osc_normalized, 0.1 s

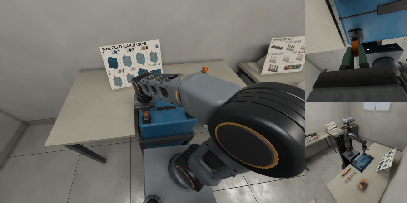R 331 167 135, 0 0 -100, 4 -100 0, 16. Base. Head -5 52. Camera 15 160 609, 61 -6 -79, -9 -100 0

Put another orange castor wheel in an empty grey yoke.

[0.000, 0.000, -0.048, 0.000, 0.000, 0.000, 1.00, 0.000, 0.000, 0.000, 0.000, 0.000]
